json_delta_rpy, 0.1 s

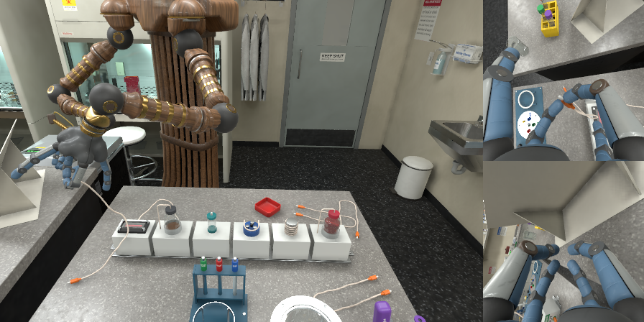R 620 -21 210, 89 8 -45, -45 27 -85, 30, tips 0 -25 179, 25 0 179, 0 25 179, -25 0 179. L 771 391 363, 38 -41 -83, -42 -88 24, 6, tips 0 13 162, 116 0 177, 1 -13 163, -116 0 177. Base. Camera 1072 1204 812, -73 -50 -47, -57 82 2

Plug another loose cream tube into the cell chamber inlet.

{"left": {"position": {"x": 0.5, "y": -0.2, "z": 14.1}, "rotation": {"roll": -3.0, "pitch": 0.1, "yaw": 2.7}, "grip": 0.00, "middle": {"middle_x": -2.1, "middle_y": 0.7, "middle_z": -0.5}}}
